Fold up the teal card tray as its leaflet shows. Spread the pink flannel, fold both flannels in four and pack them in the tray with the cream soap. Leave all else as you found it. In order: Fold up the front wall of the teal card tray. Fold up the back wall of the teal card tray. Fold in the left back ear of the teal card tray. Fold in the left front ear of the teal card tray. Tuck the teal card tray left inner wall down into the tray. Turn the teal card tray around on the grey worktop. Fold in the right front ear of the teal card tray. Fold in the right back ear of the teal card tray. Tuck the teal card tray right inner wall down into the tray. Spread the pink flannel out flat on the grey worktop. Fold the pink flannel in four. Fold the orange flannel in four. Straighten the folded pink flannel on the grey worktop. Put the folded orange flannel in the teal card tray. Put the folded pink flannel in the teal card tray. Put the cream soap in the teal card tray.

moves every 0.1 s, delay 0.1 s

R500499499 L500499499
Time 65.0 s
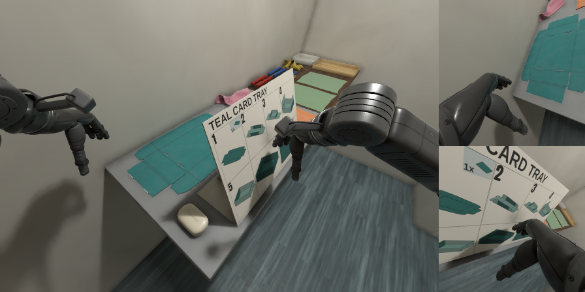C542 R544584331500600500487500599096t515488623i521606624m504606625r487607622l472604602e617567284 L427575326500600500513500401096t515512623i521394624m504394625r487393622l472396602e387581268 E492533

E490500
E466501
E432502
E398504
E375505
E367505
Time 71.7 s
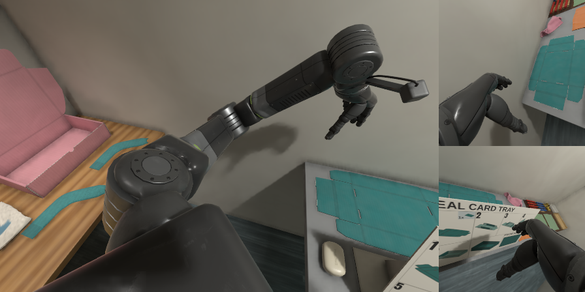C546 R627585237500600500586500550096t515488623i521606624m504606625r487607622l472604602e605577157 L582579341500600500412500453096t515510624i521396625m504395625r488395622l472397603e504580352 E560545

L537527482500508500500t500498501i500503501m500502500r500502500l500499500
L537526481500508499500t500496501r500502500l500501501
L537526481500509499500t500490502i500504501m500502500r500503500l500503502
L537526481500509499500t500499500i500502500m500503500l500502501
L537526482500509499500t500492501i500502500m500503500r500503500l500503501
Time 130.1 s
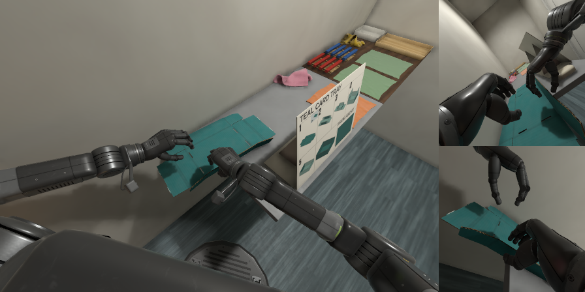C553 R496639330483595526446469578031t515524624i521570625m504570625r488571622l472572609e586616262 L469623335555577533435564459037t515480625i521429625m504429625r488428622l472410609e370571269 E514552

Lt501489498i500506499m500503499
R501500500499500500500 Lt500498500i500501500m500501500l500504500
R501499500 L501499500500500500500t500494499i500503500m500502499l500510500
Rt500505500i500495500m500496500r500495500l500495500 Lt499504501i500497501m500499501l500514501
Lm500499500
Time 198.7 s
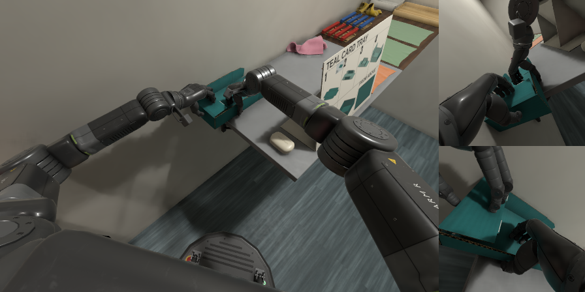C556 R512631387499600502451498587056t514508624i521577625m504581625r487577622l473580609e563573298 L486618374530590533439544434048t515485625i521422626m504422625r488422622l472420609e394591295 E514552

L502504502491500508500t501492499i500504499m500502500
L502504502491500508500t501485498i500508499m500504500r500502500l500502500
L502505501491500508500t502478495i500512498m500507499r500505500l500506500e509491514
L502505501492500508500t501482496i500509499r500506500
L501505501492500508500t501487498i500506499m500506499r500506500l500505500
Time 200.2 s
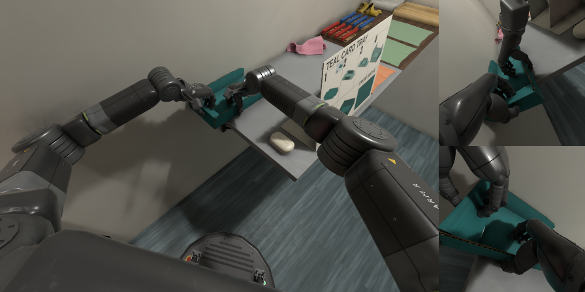C556 R512631387499600502451498587056t514508624i521577625m504581625r487577622l473580609e563573298 L485622374508599510433512427027t515473624i521433625m504430625r488432622l473432609e402585306 E514552

Lt500499500
L500503500499500500500t500497499i499500500
L500504500t501494499i500503500m500502500l500502500
L499504500498500501500
L499505499
L499504499498499501500
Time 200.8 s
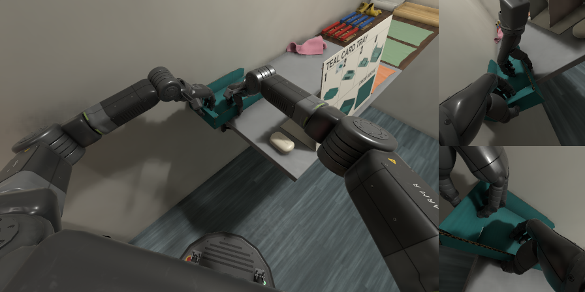C556 R512631387499600502451498587056t514508624i521577625m504581625r487577622l473580609e563573298 L485623374508599509432512427026t515472624i521433625m504430625r488432622l473434610e402585306 E514552

L499504499499499501500r500501500
L499504499499500501500i500503500m500503500l500501500
L499504499499500501500r500502499
L498504499
L498503498t500497500i500504499m500502500l500501500
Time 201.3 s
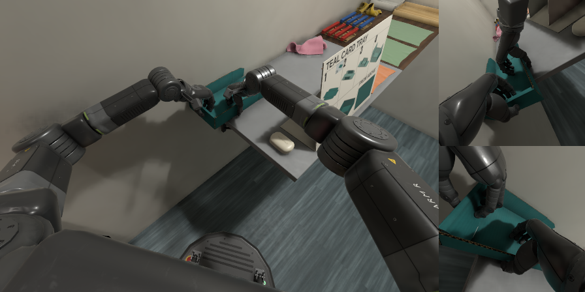C556 R512631387499600502451498587056t514508624i521577625m504581625r487577622l473580609e563573298 L484624373506600507433509427022t516470623i521434625m504432625r488433621l473435610e402585306 E514552

L497503498501500499500t500496500m500503500r500501500
L497503498t500495499i499505499m500503499l500502500
L497503498t500494499i499506499m500504499
L497503498t500494498i500507498m500505499r500502500
Lt500493498i500507498r500503499l500503499
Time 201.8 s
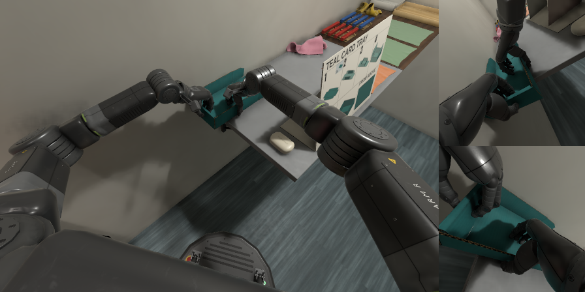C556 R512631387498600502451498587056t514508624i521577625m504581625r487577622l473580609e563573298 L483624372507599508432511427017t516466623i520436625m504434625r488433621l472435610e401585305 E514552

L498503499500499500500t500493498i500508498m500506499
Lt500492498i499509498
Lt501490497m500506498
Lt501489497i500509497
Lt501488496i500510497
R501508498 Lt501487496m500506498
Lt501486495i499510497l501502500
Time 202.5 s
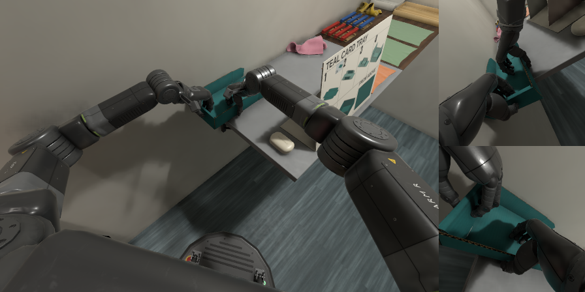C556 R512631387498600502451498587056t515508624i521577625m504581625r487577622l473580609e563573298 L483624372507599508433511427015t515466623i521437625m504435625r488434621l472436609e400586305 E514552

Lt501485495i499511497m500507498r500503500
L498502500500500500500t501492498i500506499m500503499r500501500l500501500
L499500503499501501500t500501500i501500500m501500500r500500499l499500500
L500499504499501501500t500501500i500499500m500499500r500499500l500499500
Lr500499500
hold
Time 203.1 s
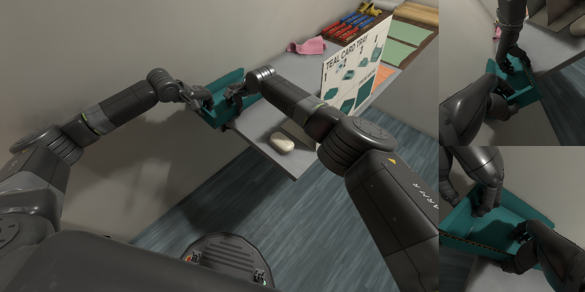C556 R512631387498600502451498587056t515507624i521577625m504581625r487577622l473580609e563573298 L483624373507599507431510428018t516468624i521436625m504434625r487434620l472436609e401585306 E514552

L500501502499501501500t500499500r500499500
L500503502498501502500i500500499m500499500r500498500l500498500
L501505502497502503500t499499499r500499500
L502507502497502503500t499499499i500499500m500498500
L502508501497502503500r500502500
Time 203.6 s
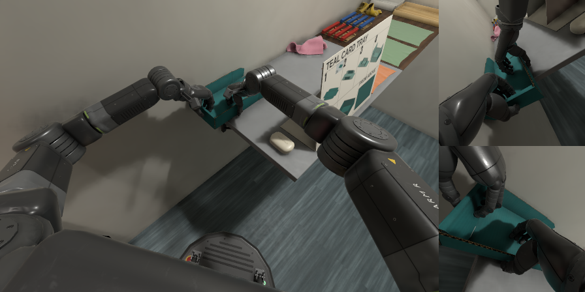C556 R512631387499600502451498587056t514507624i521577625m504581625r487577622l473580609e563573298 L483625374505600505430507429022t516469624i521434625m504432625r487431621l473434609e402585307 E514552

L502508501m500499499
L501507500i501501499r500502500
L501507500
L501507499m500501500r500502500
Lt500503501i500498501m500504501r500499501l500499500
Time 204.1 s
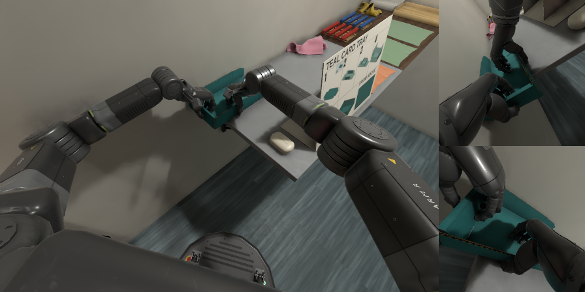C556 R512631387499600502451498587056t514507624i521577625m504581625r487577622l473580609e563573298 L483628374502600503429504430024t515471623i521433625m504431625r487433621l473433609e404585308 E514552

L501504499i499497501
L500503499t500502500m500499500l500501500
L499502498t502486496i499507498m500502498r500502499
Lt503470489i500516495m500507497r500505499
L499500498t505460480i499522492m501512496r501507498
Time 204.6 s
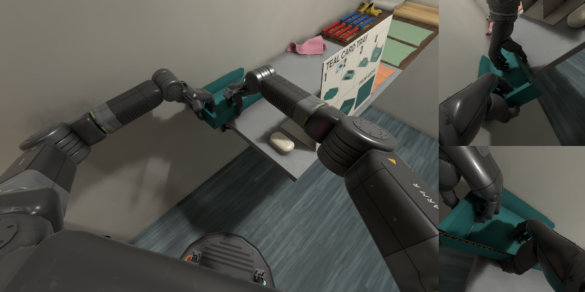C556 R512631387498600502451498587056t514507624i521577625m504580625r487577622l473580609e563573298 L483629374502600503429504430025t515471623i521431625m504431625r487431622l473433609e404586307 E514552

L499500498t505463482m501512496
Li499521493m501513496r501507498
L499500499i500521493l500501500
L500500499t505466482i500520493m500511496l500503500
Lt504467482m500510497r500504499l500504500
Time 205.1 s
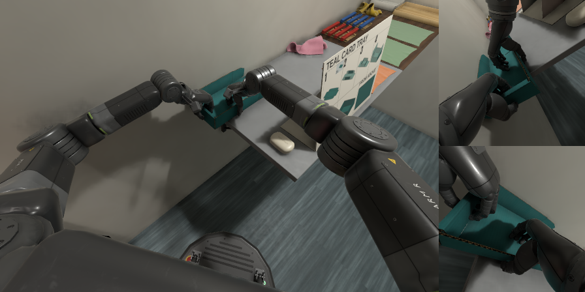C556 R512631387499600502452498587056t514507624i521576625m504580625r487577622l473580609e563573298 L482629373502600503429503430009t516462622i520439623m504437623r488436620l473434609e403586307 E514552

Lt504471484i500517493r500502500
L502498501t504470484i500518493m500509497l500503499
Lr500503500l500503499
Lm501509496
hold
Lt504469483r500504499
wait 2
Lt503476488i500513495m500508497
L501499500t502484493i500508497m500505498r500503499l500501500
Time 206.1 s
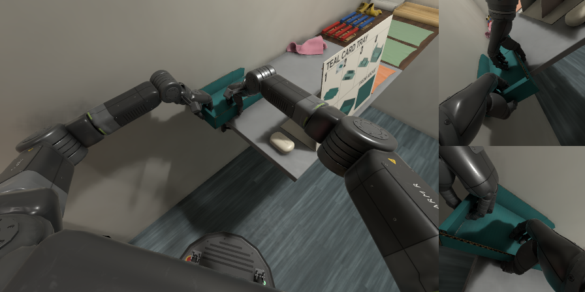C556 R512631387499600502452497587057t514507624i521577625m504581625r487577622l473580609e563573298 L482630373502600502429503430004t515459622i520441624m505439623r487438621l473437609e403586306 E514552

Lt500494498i500503499m500502499r500501500
Lt500500499i499500500m500499500r500499500l500499500
Lt500501500i500499500m500499500r500498500l500499500
Lt500501500i500498500m500498500r500498500l500498500
Lt500501500i500498500m500498500r500497500l500497500
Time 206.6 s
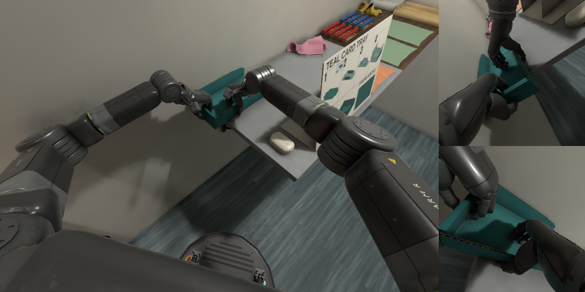C556 R512631387498600502451497587056t514507624i521577625m504581625r487577622l473580609e563573298 L482629373502600502429503430008t515462622i520439624m505438624r487437621l473436609e403586306 E514552

Lt500506500i500495500m500495500r500496500l500494500
Lt500511502i500493501m500495501
Lt500511502
Li501498501m499499501
Lr500499501
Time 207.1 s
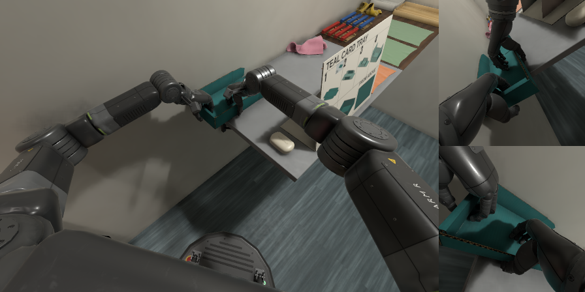C556 R512631387499600502452497587056t514507624i521577625m504581625r487577622l473580609e563573298 L482629373502600503429503430025t515472624i520432625m505432625r487433621l473430609e403586306 E514552

hold
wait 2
L500493499500501501500
L500486499499502501500
L499477499499503501500
L498473499499503501500
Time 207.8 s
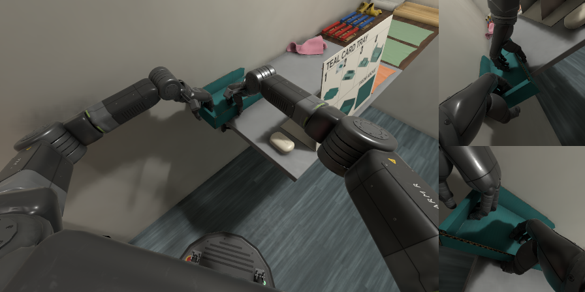C556 R512631387499600502452497587056t514507624i521577625m504581625r487577622l473580609e563573298 L482626372502600502428502431027t515474624i521432625m504433625r487432622l473430609e403585307 E514552

L497469498499503501500
L496470498499503501500
L494477496499502501500
L493487495
L495495496
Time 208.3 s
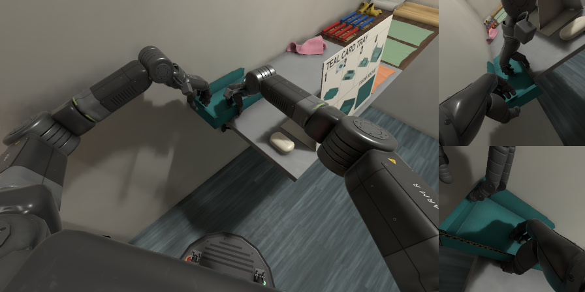C556 R512631387498600502452497587056t514507624i521577625m504581625r487577622l473580609e563573298 L480614371500600501425500434027t515474624i521432625m504433625r487432622l473430609e401579308 E514552

L498500498
L500504499
L501507500
L501508500
L501507500
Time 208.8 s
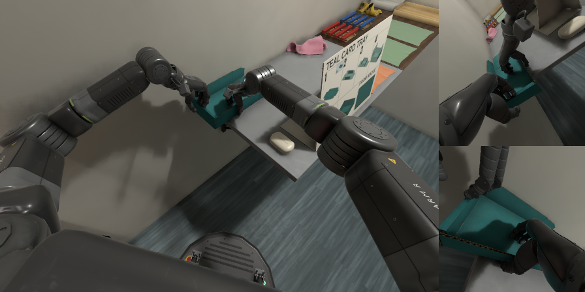C556 R512631387499600502452497587056t514507624i521577625m504581625r487577622l473580609e563573298 L479615370500600500425500434027t515474624i521432625m504433625r487432622l473430609e400579308 E514552

hold
L500505499
Li500498501
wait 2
L500501499i499497501
R501507498 L500496499
R501503498498499499500r500501500l500501500 L500493499i500497501
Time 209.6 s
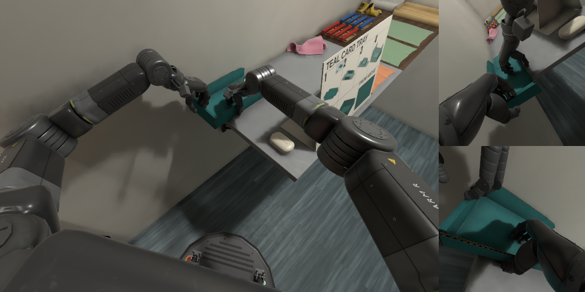C556 R512631387499600502452497587057t514507624i521577625m504581625r487577622l473580609e563573298 L479615370501600501425501434026t515474624i521433625m504433625r487432622l473430609e400580307 E514552

R502499497498498499500i500501501m500498501r500502500 L500491499500499501500
R503496495498496499500t501510500i500497500m500499500r500497500l500497500 L499490498500498501500i501500499
R504494492498494499500t502524497i500489498m500494499e507494501 L499489496500497500500i500501499
R506494487499492499500t503538492i500481496m500491498 L500488495500497500500
R507495483500491499500t503540488i500482495m500490498 L501489495500497500500i500501500
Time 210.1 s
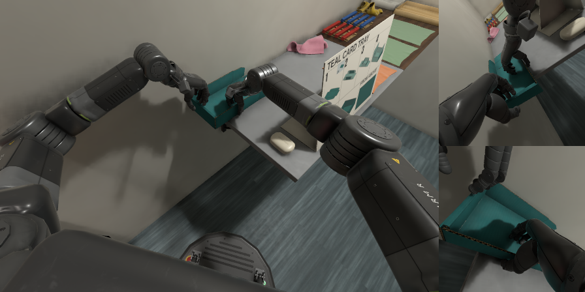C556 R513630385500600500447500585048t515514624i521574625m504579625r487576622l473578609e565573297 L478611369500600500426500432027t515474624i521431625m504433625r487432622l473430609e399578307 E514552

R507496481500490500500t503533489i500489497 L501491497
R506497482500491501500t504530488i499488497m501489498r500494500l500494500 L501493498500497500500
R506497485500494501500t503517494i499493500r500489500l500488500 L501494498500496500500e500495502
R508498486t501505499i500495500m500493500r500488500l500488500 L502494498500493500500
R511499486t500497503i500495500m500498502r500490500l500490500 L503493498500491500500
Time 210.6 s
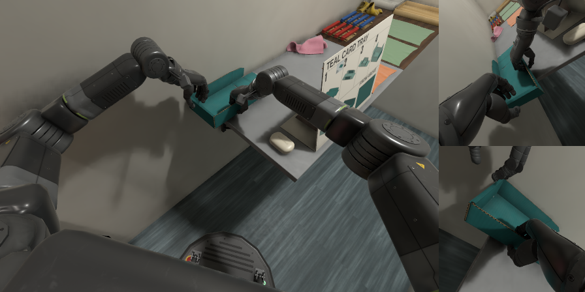C556 R516629377500600500436500577001t516545618i520558622m505564622r487569622l473571609e575573294 L478607368500600500430500429027t515474624i521432625m504433625r487432622l473430609e399577307 E514552

R513500485t499494503i500497500r500493500l500493500 L505493498500489500500
R514499484t499494503i500498501r500495500l500495500 L506492499500489500500
R515499484m500499501r500496500l500496500 L505493500500489500500
R515499482t500491502i501506502m499505501r500503500l499502500 L505495501500488500500
R516499481t500491502i500510501m499503501r501508500l500508500 L505497501500488501500m500499500l500499500
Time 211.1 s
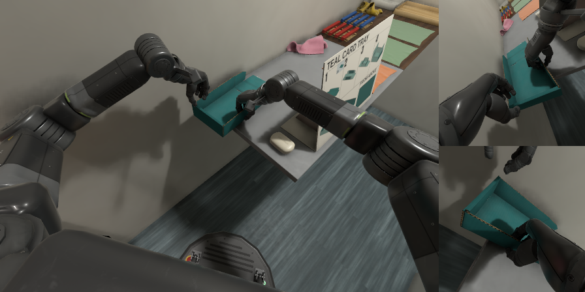C556 R521629371500600500436500577005t515538622i520555624m505562624r487558622l473560609e586574291 L480605368500600500442500419027t515474624i521432625m504433625r487432622l473430609e401576309 E514552

R517499479t500488502i500514501m500508501r500513500l501509500 L506498502500488501500
R518499479l500509500e524498487 L507498504500489500500t500501500i500499500r500499500
R516499481l500507500 L508499506501489500500
R513499485 L508499507501489500500
L506499504500493500500
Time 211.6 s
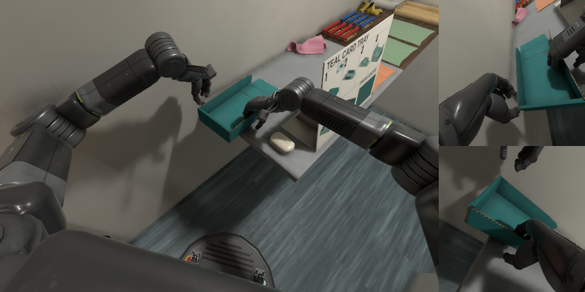C556 R530629361500600500436500577030t515525624i521570625m504570626r487570622l472571609e597574285 L483604370500600500461500408028t515475624i521432625m504432625r487431622l473429609e406577312 E514552

L503499501
R500499499
hold
hold
hold
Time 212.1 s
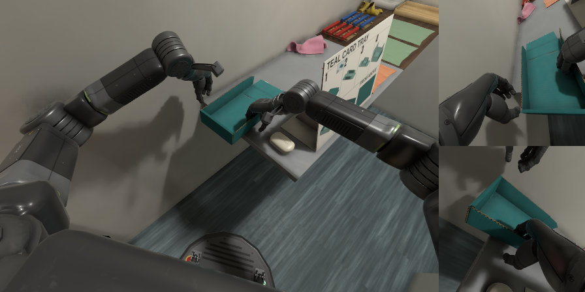C556 R531629359500600500436500577031t515524625i521570625m504570626r487571622l473573609e599574283 L484604371500600500466500406028t515475624i521431625m504432625r487431622l473429609e408577313 E514552

R498495500500501500500 L505499503500495500500
R495489500500502500500 L509499508500491500500t500501500m500499500l500499500
R491478499500503500500 L513500511500488501500
R491470496500505500500 L513500511501488501500i500499500
R491460491500507500500 L513499511501488500500
R492455486500509500500t500502500i500498500m500497500r500497500l500498500 L513499512501488500500m500499500r500499500
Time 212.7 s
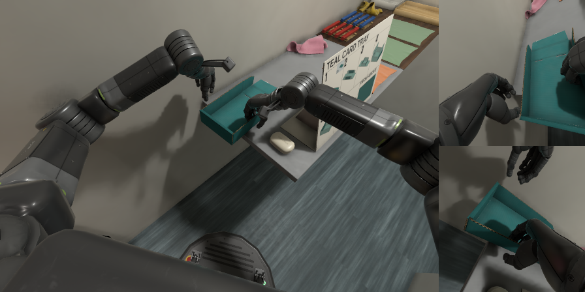C556 R529623359500600499439500579031t515524625i521570625m504570626r487571622l473573609e598571284 L488604375499600500479499402030t515476624i521431625m504431625r487431622l473428609e415577316 E514552

R494457480501509500500t500505499i500499500m500499499l500497500e509478499 L513500512500488500500
R498465475501509500500t501512497i500495499m500497499r500495500l500495500 L513500511500489500500
R505470467501508501500t500503500i500496500m500497500 L512499511500489500500
R510472460501508501500t500505499i500497500m500498500r500496500l500496500 L511499511501488500500
R514474455501509501500t501515495i500492498m500495498r500497500l500497500 L511500510501488500500
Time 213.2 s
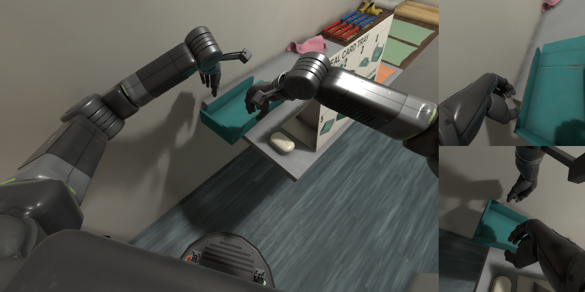C556 R527604349500600501451499587019t516532623i521566625m504567625r487566622l473568609e604563283 L494605382500600500499500400031t515476624i521431625m504430625r487430622l473428609e426577320 E514552

R514476455501509501500t500500501i500498500m500496500r500495500l500495500 L510500509501488500500
R514477455500510500500t500498502i500498501r500495500l500495500 L509500510500489500500
R514478457498511499500t499494503m500498501r500494500l500494500e518485484 L509500511500488500500
R514480458497512499500t500501501i500497500m500496500l500495500e515483486 L509501512500488500500
R514482460497512499500t500503500i500495500m500496500r501494499l500494500 L510501511500488500500
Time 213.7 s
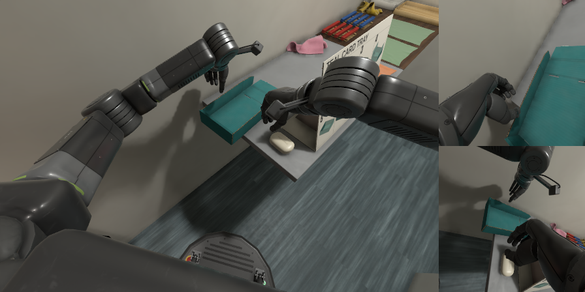C556 R533593329499600503466497594014t515534624i521562625m504562625r487559622l473562609e614558274 L499605387500600500519500402031t515476624i521430625m504430625r487430622l473428609e437576323 E514552

R513485465498510499500t500504500i500495500m500496500r501494499l500494500 L511501512501489501500
R510489473498507499500t500504500i500496500m500496500r500494500l500495500 L513501514501489500500
R506494485498504500500t500504500i500495500m500496500 L515504517501489500500
Rt500504500i500495500m500496500 L516506518500488500500
Rt500504500i500495500m500496500 L515507515500490500500
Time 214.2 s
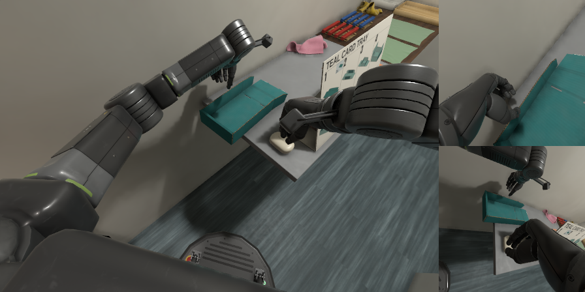C556 R539587314500600500481500598002t515539624i521556625m504556625r487551622l473554610e619553269 L504606395500600500538500407031t515476624i521430625m504430625r487430622l473428609e451573324 E514552

L512505512501493500500
Rt501512496i500492497m500497499 L506503506
Rt503526488i499485493m500494497 L502500502501499500500
Rt504530485i498482492m500493496
Rt503520491i498487495m500496498
